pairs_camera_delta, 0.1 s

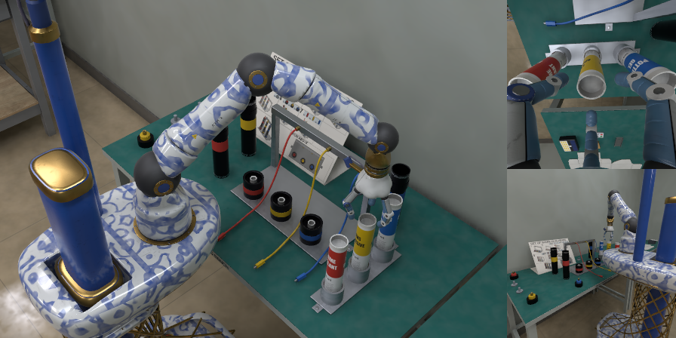R 298 114 1564, 0 74 68, 99 -10 12, 70, tips 0 -43 147, 38 22 147, -37 22 147. Base. Camera 2132, 0 -73 -68

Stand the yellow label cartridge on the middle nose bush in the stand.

position x=+1 y=+17 z=+14 rotation rx=+0.0 ry=+0.0 rz=+0.0 grip=-9 thumb thumb_x=+0 thumb_y=+5 thumb_z=+0 index index_x=-5 index_y=-3 index_z=+0 middle middle_x=+4 middle_y=-3 middle_z=+0 | base forward=+0 left=+0 turn_left=+0.0
